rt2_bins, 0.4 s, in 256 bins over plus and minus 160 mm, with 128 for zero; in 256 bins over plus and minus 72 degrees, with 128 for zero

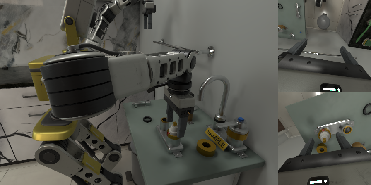R 384 -309 88, -1 -1 -100, -7 100 0, 73. L 406 268 387, 0 0 -100, 0 100 0, 110. Base. Camera 212 -699 379, 13 91 -39, 99 -15 -1

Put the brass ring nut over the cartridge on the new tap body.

0 138 113 160 134 123 75 85 128 128 128 128 128 128 0 128 128 128
